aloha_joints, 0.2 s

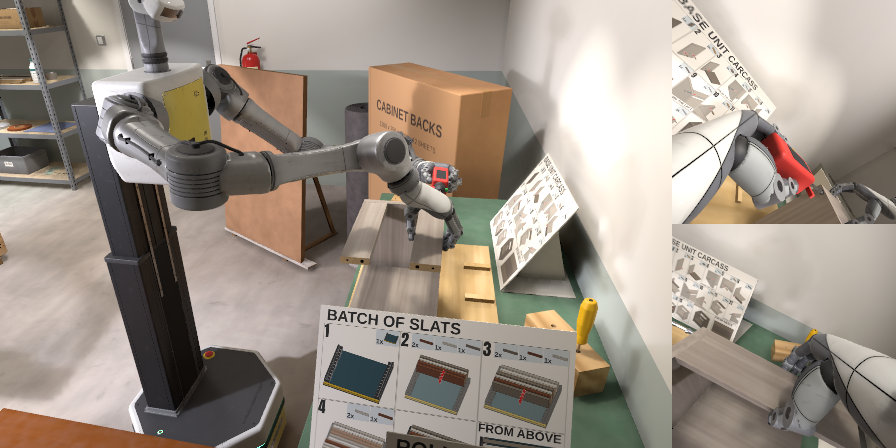R joints 71 58 -69 88 68 -57 56, 792 -256 1011, -7 20 -98, 100 -2 -7, 53, tips 13 17 134, 24 86 135, 6 87 135, -11 87 131. L joints 40 21 -10 71 101 -41 26, 810 85 1006, 0 -100 6, -100 0 2, 35, tips 14 -25 133, 27 -77 136, 6 -76 135, -11 -65 130. Torso joints 860. Base. Camera 798 -1183 1509, -20 87 -45, 98 21 -3
[0.705, 0.371, -0.170, 1.235, 1.764, -0.716, 0.453, 0.34, 0.014, -0.025, 0.133, 0.027, -0.077, 0.136, 0.006, -0.076, 0.135, -0.011, -0.065, 0.130, 1.245, 1.005, -1.196, 1.539, 1.189, -0.987, 0.982, 0.52, 0.013, 0.017, 0.134, 0.024, 0.086, 0.135, 0.006, 0.087, 0.135, -0.011, 0.087, 0.131, 0.860, 0.000, 0.000, 0.000]

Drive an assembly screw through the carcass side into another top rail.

[0.705, 0.357, -0.163, 1.234, 1.771, -0.715, 0.420, 0.19, 0.012, -0.075, 0.109, 0.023, -0.047, 0.125, 0.006, -0.057, 0.128, -0.011, -0.064, 0.129, 1.255, 0.991, -1.195, 1.519, 1.228, -1.004, 0.967, 0.37, 0.017, 0.072, 0.110, 0.023, 0.054, 0.126, 0.006, 0.070, 0.131, -0.010, 0.079, 0.130, 0.860, 0.000, 0.000, 0.000]
